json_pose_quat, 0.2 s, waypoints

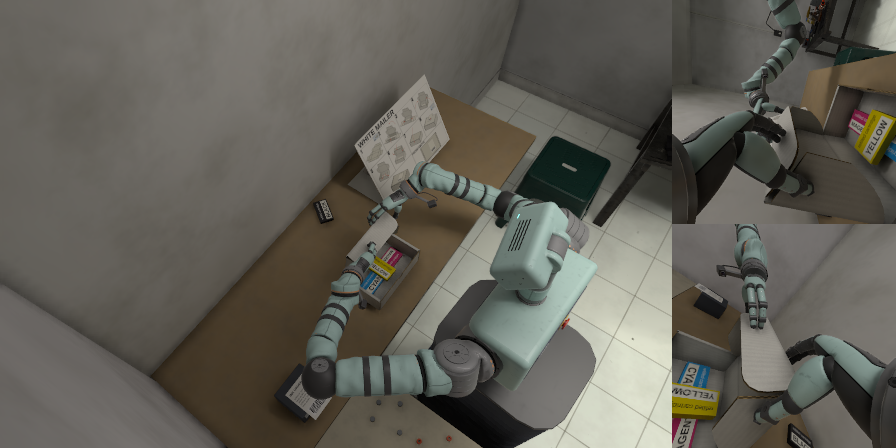R 506 -69 199, 8 43 -90, 41 81 42, 75, tips 12 -4 104, 17 85 105, 4 83 105. L 472 71 197, 51 -37 -78, 9 92 -37, 68, tips 13 1 105, 17 -81 106, 3 -79 105. Base. Camera 14 586 1542, 38 -35 -86, -75 -66 -6
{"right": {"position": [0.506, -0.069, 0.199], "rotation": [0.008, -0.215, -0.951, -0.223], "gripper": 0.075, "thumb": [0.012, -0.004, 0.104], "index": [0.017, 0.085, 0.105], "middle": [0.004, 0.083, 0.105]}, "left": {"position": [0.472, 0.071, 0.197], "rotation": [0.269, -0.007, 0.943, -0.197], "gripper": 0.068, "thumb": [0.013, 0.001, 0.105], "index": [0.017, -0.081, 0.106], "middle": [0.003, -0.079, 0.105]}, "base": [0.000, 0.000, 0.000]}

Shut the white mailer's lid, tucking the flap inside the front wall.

{"right": {"position": [0.504, -0.065, 0.192], "rotation": [0.011, -0.185, -0.972, -0.148], "gripper": 0.062, "thumb": [0.014, -0.002, 0.105], "index": [0.017, 0.084, 0.105]}, "left": {"position": [0.473, 0.071, 0.196], "rotation": [0.269, -0.007, 0.943, -0.196], "gripper": 0.053, "thumb": [0.013, -0.005, 0.106], "index": [0.017, -0.077, 0.107], "middle": [0.003, -0.080, 0.105]}}
